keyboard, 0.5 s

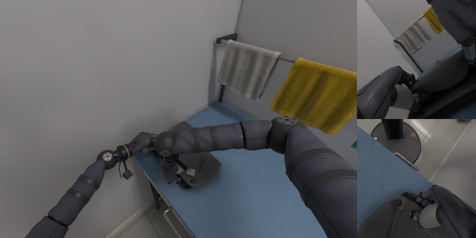R 17 572 312, 52 73 43, -57 68 -47, 3, tips 21 41 123, 22 61 125, 4 57 125, -12 54 120, -27 56 109. L -98 572 449, 52 73 44, -56 68 -47, 3, tips 20 -40 124, 24 -59 127, 4 -56 126, -12 -52 122, -28 -51 109. Base. Head 0 42. Camera 1417, 0 67 74, 100 0 0

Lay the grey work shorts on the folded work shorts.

R> a1 r1 s1 z6 thumb -6 -36 17 index 1 16 8 middle 0 9 5 ring -1 6 2 little 0 5 0 L> a1 s1 z6 thumb -6 38 18 index 1 -22 9 middle -1 -12 5 ring -1 -12 2 little 0 -9 0
